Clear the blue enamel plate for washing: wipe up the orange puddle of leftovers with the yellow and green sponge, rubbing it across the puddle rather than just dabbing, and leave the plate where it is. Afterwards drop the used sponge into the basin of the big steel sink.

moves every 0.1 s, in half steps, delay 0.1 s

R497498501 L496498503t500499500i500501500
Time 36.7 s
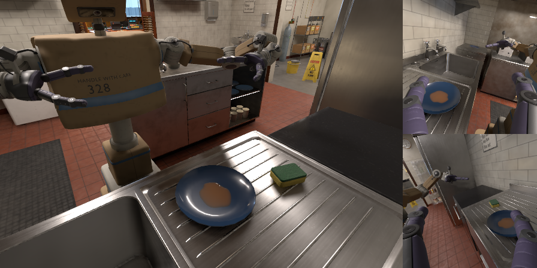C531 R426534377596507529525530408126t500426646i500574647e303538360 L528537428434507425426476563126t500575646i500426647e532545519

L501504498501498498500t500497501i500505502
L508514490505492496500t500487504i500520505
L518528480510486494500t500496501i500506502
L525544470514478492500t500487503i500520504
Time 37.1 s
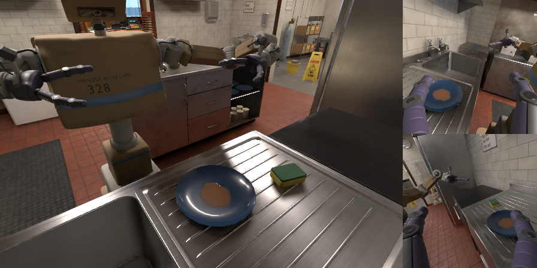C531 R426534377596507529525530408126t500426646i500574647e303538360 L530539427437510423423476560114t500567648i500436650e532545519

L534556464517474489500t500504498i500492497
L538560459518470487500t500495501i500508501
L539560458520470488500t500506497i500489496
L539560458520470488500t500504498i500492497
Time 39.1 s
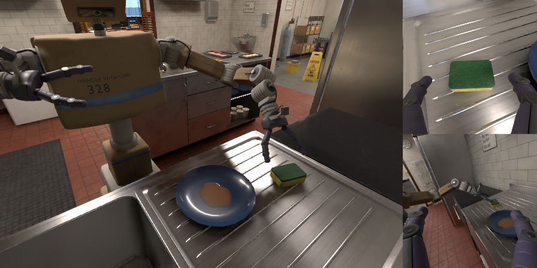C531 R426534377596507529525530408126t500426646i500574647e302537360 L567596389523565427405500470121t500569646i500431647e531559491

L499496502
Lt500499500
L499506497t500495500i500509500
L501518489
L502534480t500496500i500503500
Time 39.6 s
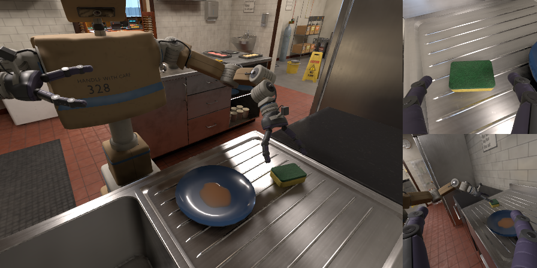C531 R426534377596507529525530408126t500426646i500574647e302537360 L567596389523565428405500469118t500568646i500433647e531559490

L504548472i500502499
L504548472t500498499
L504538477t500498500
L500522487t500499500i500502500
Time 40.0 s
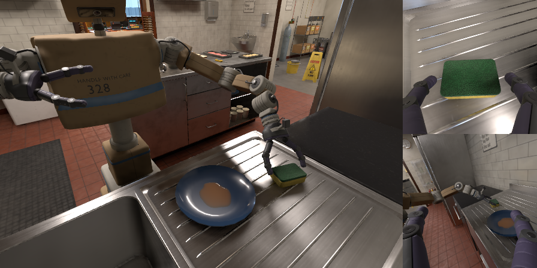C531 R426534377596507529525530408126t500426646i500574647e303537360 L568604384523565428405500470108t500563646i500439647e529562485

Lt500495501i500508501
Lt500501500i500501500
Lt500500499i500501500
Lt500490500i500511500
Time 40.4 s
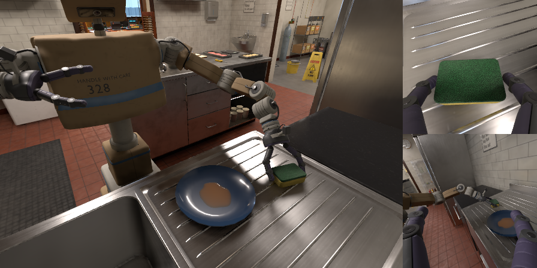C531 R426534377596507529525530408126t500426646i500574647e302537360 L568608382523565428405500470100t500561647i500444647e528563483

Lt500488500
Lt500489500i500511500
Lt500492500i500504500
Lt500493500i500505500
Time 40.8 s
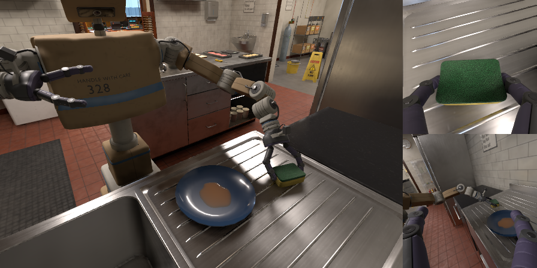C531 R426534377596507529525530408126t500426646i500574647e302537360 L568608381523565428405500470084t500552646i500451647e528563483

Lt500493500
Lt500493500
Lt500497500
Lt500503500
Lt500503500
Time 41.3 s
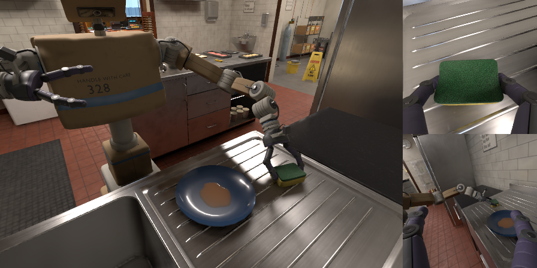C531 R426534377596507529525530408126t500426646i500574647e302537360 L568608381523565428405500470079t500547646i500451647e528563483

Lt500498500i500503500
Lt500492500i500508500
Lt500488500i500514500
Lt500489500i500515500
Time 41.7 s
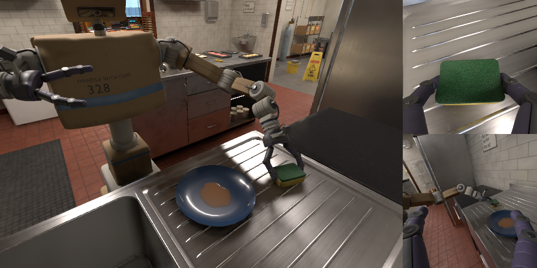C531 R426534377596507529525530408126t500426646i500574647e302537360 L568608382523565428405500470081t500550646i500451647e528563483

Lt500490499i500514499
Li500513499
Lt500491499i500513498
Lt500490499i500514498
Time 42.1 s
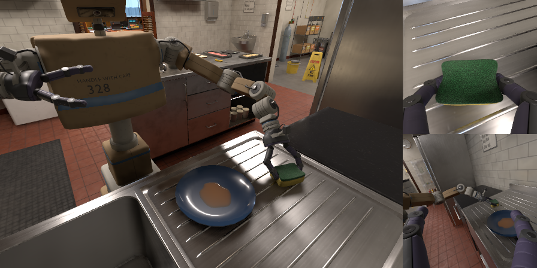C531 R426534377596507529525530408126t500426646i500574647e302537360 L568608381523565428405500469068t500543646i500458647e528563483

Lt500492500i500511499
Li500508500
Lt500495500i500506500
L497496505t500496500i500505500
Lt500497500i500505500
L498496504i500504500
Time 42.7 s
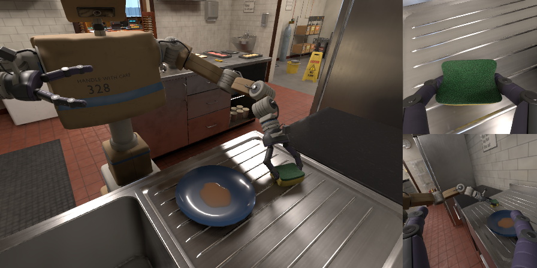C531 R426534377596507529525530408126t500426646i500574647e302537360 L568608382523565428405500469066t500541646i500458647e528563483

Lt500497500
hold
L499492502t500494500i500510499
L496476500t500491499i500514498e505486498
L489458499t500489499i500516498
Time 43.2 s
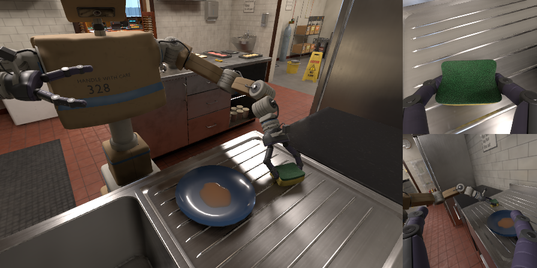C531 R426534377596507529525530408126t500426646i500574647e302537360 L568608382523565428405500469068t500542646i500457647e528563483

L473436495500502500500t500491499i500513499
L457426488500506500500t500494499i500509499
L428440477500512500500t500496500i500506500
L408468468502518501500t500497500i500505500
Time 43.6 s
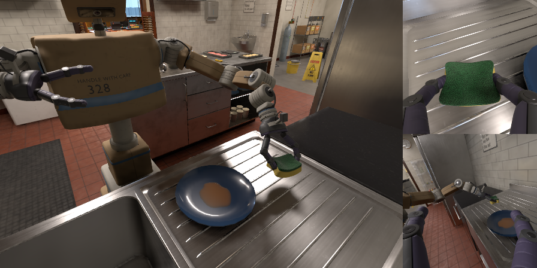C531 R426534377596507529525530408126t500426646i500574647e302537360 L563597380522565427404501471061t500539646i500461646e530559483

L398490465502522501500t500497500i500504500
L398502465502522501500t500497500i500504500e489506471
L397506467502522501500
L396506466502522501500i500505500
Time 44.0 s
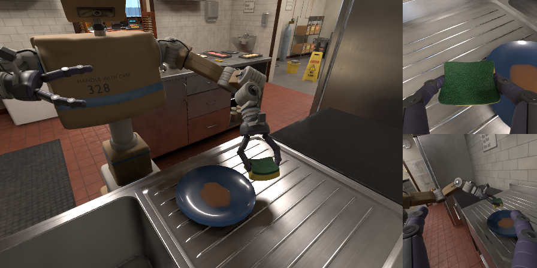C531 R426534377596507529525530408126t500426646i500574647e303537360 L543594373512566425401501484065t500541646i500458647e528560478

L392506464502524501500i500505499
L395506463500522500500t500497499
L405506466500520500500
L409506471502520501500
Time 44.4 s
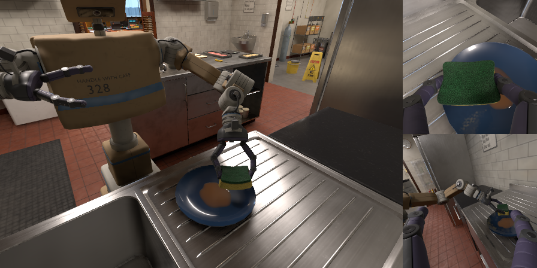C531 R426534377596507529525530408126t500426646i500574647e302537360 L519596364499566425400501502069t500542646i500456647e524563470

L434502480502516501500t500494500i500508500
L455500487500510500500t500493500i500510500e491496479
L478500495499506502500
hold
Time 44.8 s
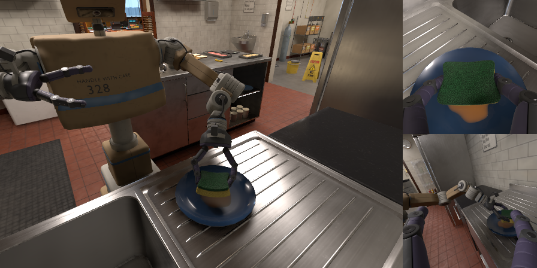C531 R426534377596507529525530408126t500426646i500574647e302537360 L507597360492567426401501511067t500541646i500457647e520563464

Lt500495499i500507499
Lt500496500
Lt500497500i500506500
Li500505500
hold
L503496504
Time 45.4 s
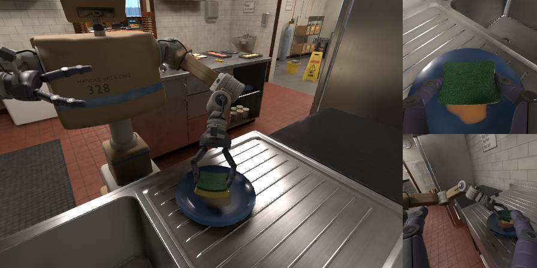C531 R426534377596507529525530408126t500426646i500574647e302538360 L506597359491567426401500512068t500542646i500457647e520563464

Li500507499
Lt500495499
Li500508499
hold
L494508511t500496500i500507500
L485522519i500506500
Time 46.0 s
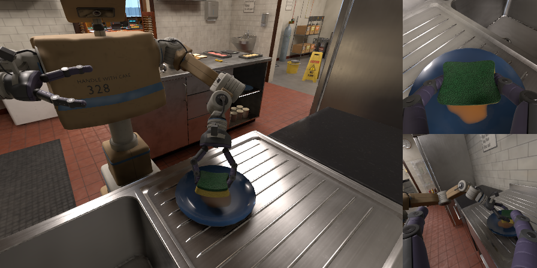C531 R426534377596507529525530408126t500426646i500574647e302538360 L507597360491567426401500512067t500541646i500457647e521563464

L488536534
L497540546t500496500i500506500
L515536552t500495500i500508500
L529528550t500494499i500509499
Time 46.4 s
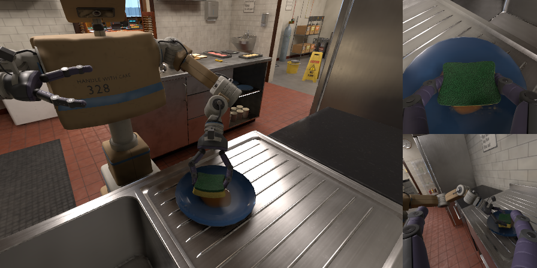C531 R426534377596507529526530408126t500426646i500574647e302538360 L505603365491567426401500512069t500542646i500457647e521568470

L537516525500500500500t500492499i500511499
L538506489
L529500455t500494500i500509500
L514498437t500495500i500507500
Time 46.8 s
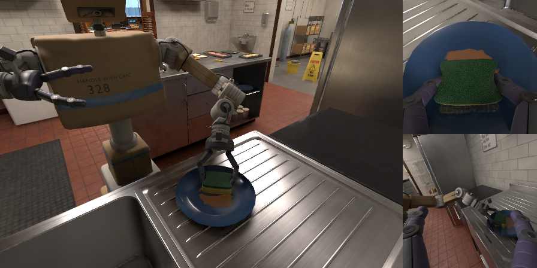C531 R426534377596507529525530408126t500426646i500574647e303538360 L512608370491567426401500512066t500541646i500458647e523570475

L494498435t500496500i500506500
L476498444
L460496465t500496500i500506500
L453496490
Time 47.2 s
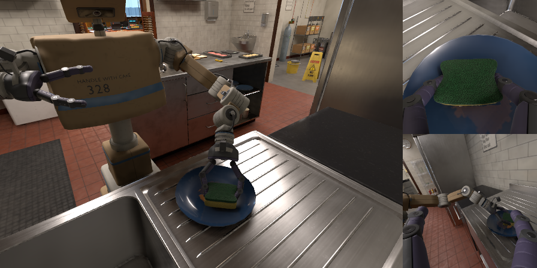C531 R426534377596507529525530408126t500426646i500574647e303538360 L512608358491567426401500512067t500541646i500457647e518567463

L457498520e498512512
L466500545t500494499i500510499e510516535
L486498563t500491499i500514499
L506500572i500515498
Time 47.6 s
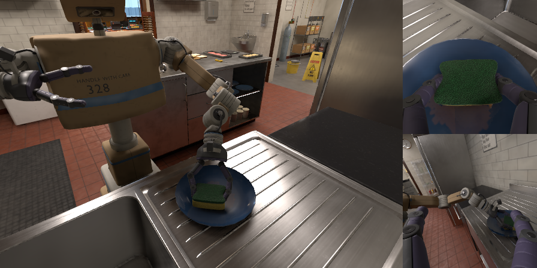C531 R426534377596507529526530408126t500426646i500574647e302537360 L503608359492567426401500512069t500542646i500456647e517569465

L527498563i500513499
L539498549t500495500i500509499
L544498520t500496500i500506500
L542498486i500505500
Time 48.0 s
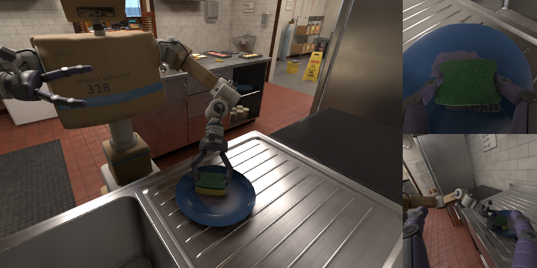C531 R426534377596507529526530408126t500426646i500574647e302537360 L507608371492567426401500512064t500540646i500459647e522571476

L531498455t500496500
L517498436t500496500i500505500
L495496434
L475496441t500496500i500505500
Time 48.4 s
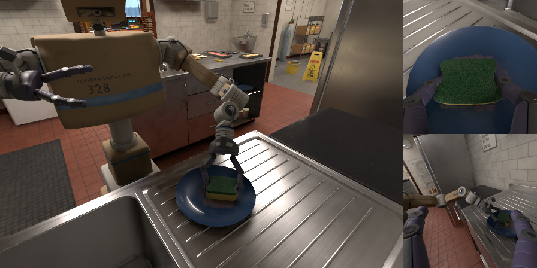C531 R426534377596507529525530408126t500426646i500574647e303537360 L513608363491567426401500512067t500542646i500457647e521568470

L462498465
L456498489t500495499i500509499
L462498520t500491499i500514499e501512514
L475498546t500489499i500517498
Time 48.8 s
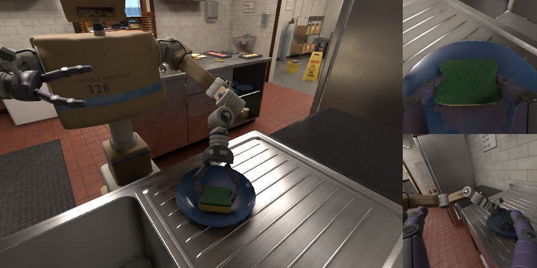C531 R426534377596507529525530408126t500426646i500574647e302537360 L507608355491567426401500512069t500542646i500455647e516568462

L496498557t500491499
L513498551t500494499i500511499
L521498532t500496500i500508500
L523498512t500497500i500506500
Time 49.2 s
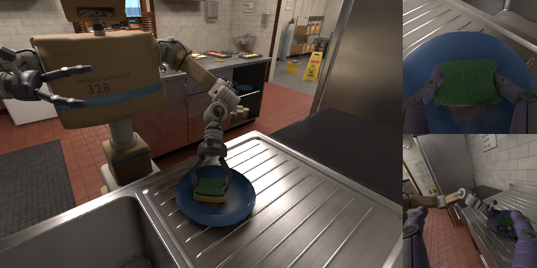C531 R426534377596507529525530408126t500426646i500574647e302537360 L505608364492567426401500512062t500539646i500460646e520570470

L513484500t500497500i500505500
L502460496i500505500
L481438489498500499500t500496500
L461424483t500497500i500505500
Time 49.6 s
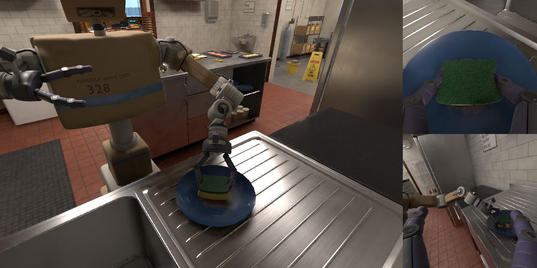C531 R426534377596507529525530408126t500426646i500574647e303537360 L508606365491567426401500512066t500541646i500458647e521568470

L437436473496500500500e473494449
L420462463493500501500e447524443
L408482456492500502500t500495499i500507499e426546444
L405492457492500502500t500494499i500509499e427542451
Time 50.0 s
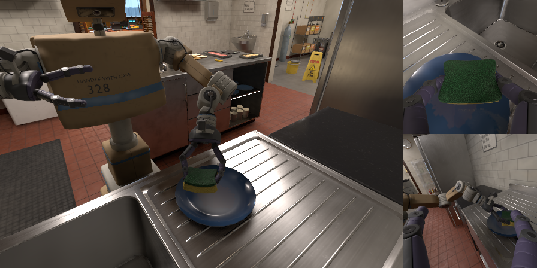C531 R426534377596507529525530408126t500426646i500574647e302537360 L496593359491565424401501512068t500542646i500457647e516568461

L402494458493500501500t500493499i500511499
L404494459491500500500i500510499
L405494457490500501500t500495500i500508500
L403496456490500501500t500496500i500506500
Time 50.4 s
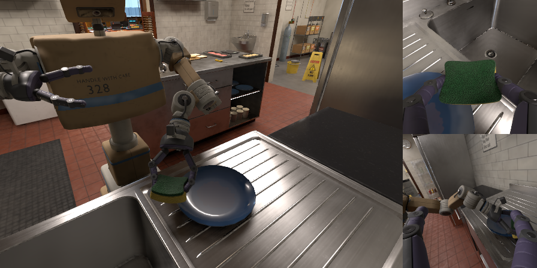C531 R426534377596507529525530408126t500426646i500574647e303537360 L479592351491561422401500512066t500541646i500458647e502574452

L405498457490500501500e452496467
L407504458491500500500t500497500i500506500e455490466
L415518456491500500500e454490468
L424540456493500501500i500505500e451494473
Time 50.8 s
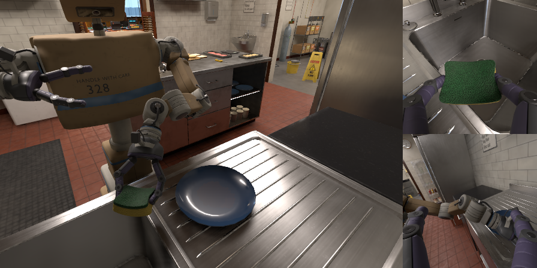C531 R426534377596507529525530408126t500426646i500574647e303537360 L459592341490557418401500512067t500541646i500457647e492574445

L446558461493500501500i500505499e454498480
L466570470495500502500t500495499i500507499e458502486
L485566478t500493499i500511499e464502492
L495552488t500492499i500513499e474498493
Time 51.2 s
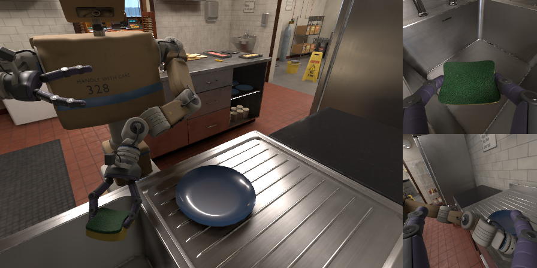C531 R426534377596507529525530408126t500426646i500574647e303538360 L444603331490553416401500512069t500542646i500456647e482573440

L500530496498500499500i500511499e488496493
L502510501t500495500i500508499e496496495
Lt500496500i500506500
Lt500497500i500505500
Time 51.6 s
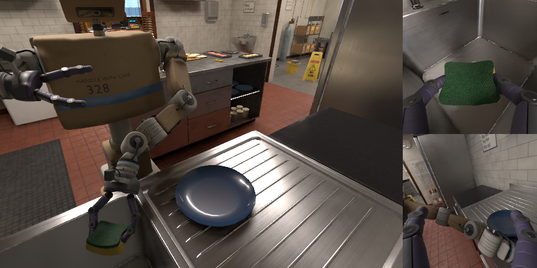C531 R426535377596507529525530408126t500426646i500574647e303538360 L443611328490553415401500512064t500540646i500459647e479573439

Li500504500
Lt500499500i500502500
Lt500510501i500492501
Lt500518500i500483500
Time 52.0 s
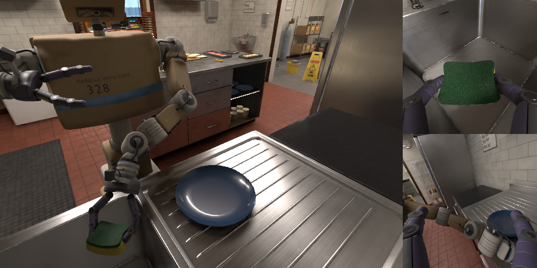C531 R426534377596507529525530408126t500426646i500574647e303538360 L443611328490552415401500512068t500542646i500457647e479573439

Lt500520499i500482499
Lt500517498i500485498
Lt500508499i500493499
Lt500502500i500498500
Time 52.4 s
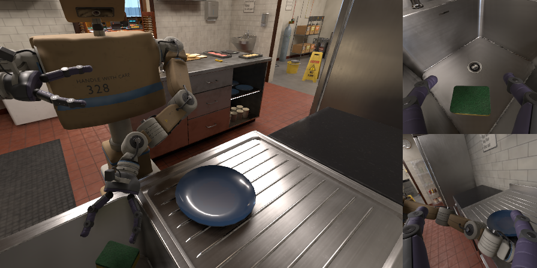C531 R426534377596507529525530408126t500426646i500574647e303538360 L443611329490553415401500512109t500564646i500438647e479573439

Lt500498500
hold
hold
L500486509t500505501i500495500
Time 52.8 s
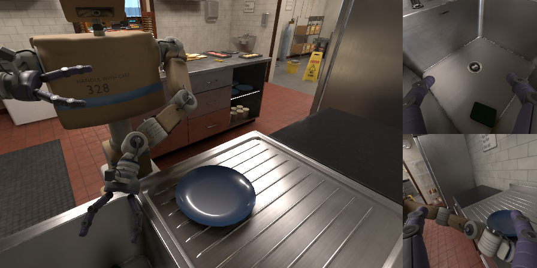C531 R426534377596507529525530408126t500426646i500574647e303538360 L443611329490553415401500512112t500565646i500436647e479573439

L502470517
L503444531t500504500
L506422544
L503408552
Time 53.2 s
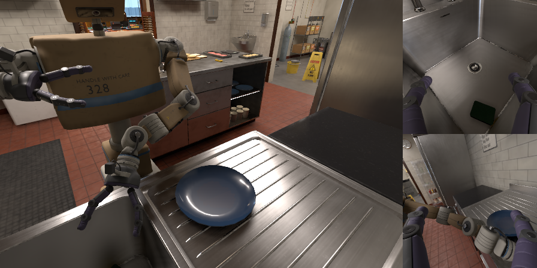C531 R426534377596507529526530408126t500426646i500574647e303538360 L444607330490553415401500512121t500569646i500431647e483574441

L505402553
L506418544e492516510
L505436532e476520507
L503464520e476516503
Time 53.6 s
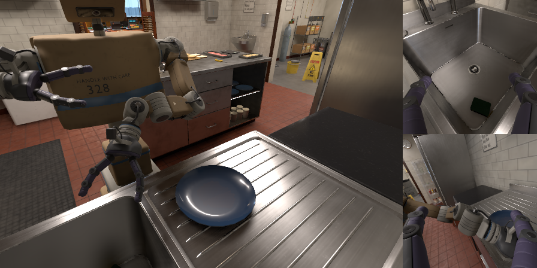C531 R426534377596507529526530408126t500426646i500574647e303538360 L445588341490552415401500512122t500570646i500431647e486576444

hold
L500494504
hold
hold
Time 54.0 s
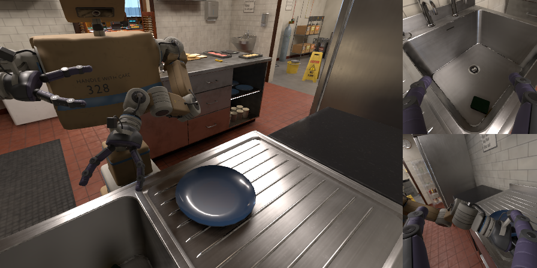C531 R426534377596507529525530408126t500426646i500574647e303538360 L445584343490553415401500512122t500570646i500431647e483579444

hold
hold
hold
hold
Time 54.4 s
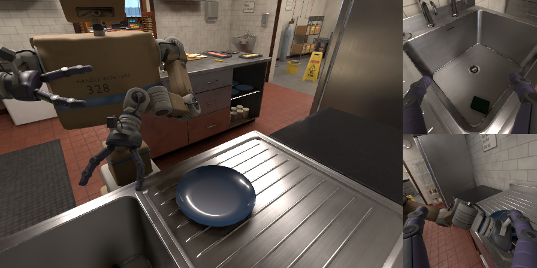C531 R426534377596507529526530408126t500426646i500574647e303538360 L445584343490553415401500512122t500570646i500431647e483579444

hold
hold
hold
hold
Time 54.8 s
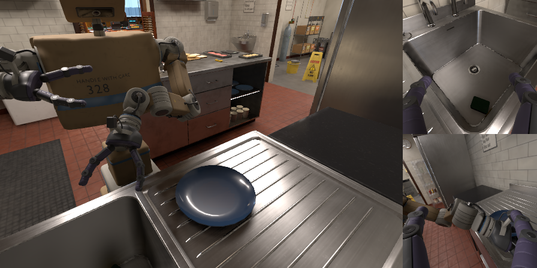C531 R426534377596507529525530408126t500426646i500574647e303538360 L445584343490553415401500512122t500570646i500431647e483579444

hold
hold
hold
hold
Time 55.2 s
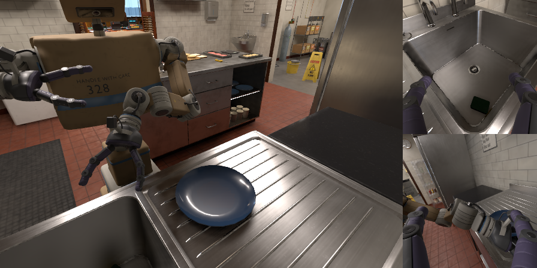C531 R426534377596507529525530408126t500426646i500574647e303538360 L445584343490553415401500512122t500570646i500431647e483579444

hold
hold
hold
hold
